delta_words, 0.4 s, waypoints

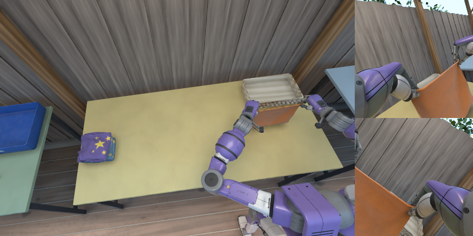R 633 911 581, -13 86 49, -22 -51 83, 0, tips 15 39 125, 21 54 127, 2 49 125, -12 47 122. L 383 912 552, 45 81 37, -22 50 -84, 0, tips 16 -39 125, 21 -50 126, 4 -53 126, -12 -47 121. Base. Camera 1943, -5 87 49, 100 6 0

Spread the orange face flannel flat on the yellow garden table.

R right 4 down 36 near 37 tipnear 2 ccw 1 tipright 1 open 1t504538481i497476489m503492495r500500500 L right 5 down 35 near 38 tipnear 1 cw 1 tipleft 3t503464482i498521489m501511494r500500500 B500500500
